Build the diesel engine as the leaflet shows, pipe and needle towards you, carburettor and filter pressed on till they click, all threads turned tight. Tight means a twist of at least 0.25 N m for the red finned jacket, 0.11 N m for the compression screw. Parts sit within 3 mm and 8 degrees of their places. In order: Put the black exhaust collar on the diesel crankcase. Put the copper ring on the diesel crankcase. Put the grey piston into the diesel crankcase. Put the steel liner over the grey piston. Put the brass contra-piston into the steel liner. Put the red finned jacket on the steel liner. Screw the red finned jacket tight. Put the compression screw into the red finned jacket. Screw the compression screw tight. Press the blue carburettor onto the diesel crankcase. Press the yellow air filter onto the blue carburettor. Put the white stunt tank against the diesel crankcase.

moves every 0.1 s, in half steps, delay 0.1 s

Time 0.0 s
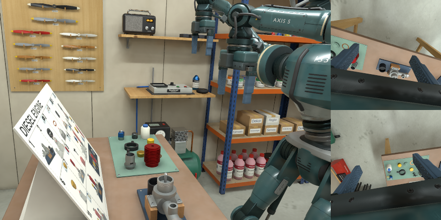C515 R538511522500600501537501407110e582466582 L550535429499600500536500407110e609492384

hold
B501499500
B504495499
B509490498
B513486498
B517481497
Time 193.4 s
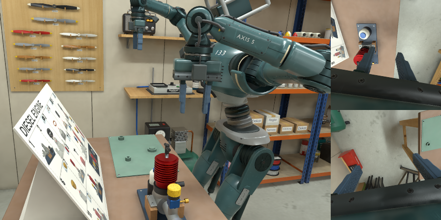C515 R468511571500600501530501405110e516466627 L520541407500600500600500507046e591512397

done
